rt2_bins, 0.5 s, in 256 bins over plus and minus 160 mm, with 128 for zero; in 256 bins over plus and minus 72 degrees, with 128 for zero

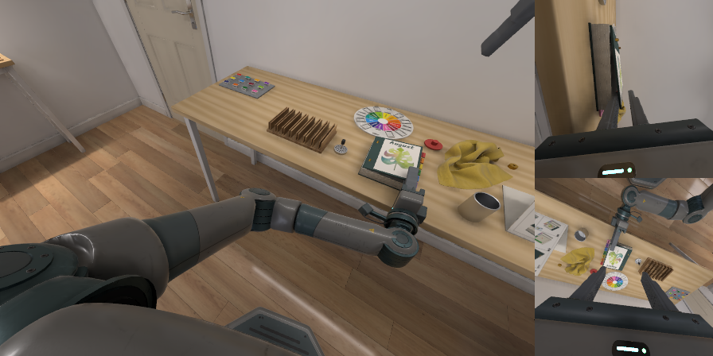R 546 -215 410, 33 12 -94, -2 99 12, 83. L 649 -247 55, 97 -22 -1, 4 15 99, 22. Base. Head 19 49. Camera 129 24 510, 62 21 -76, 32 -95 0

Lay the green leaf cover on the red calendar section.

0 105 89 70 109 109 124 166 98 114 140 127 130 127 211 128 128 128 128 128
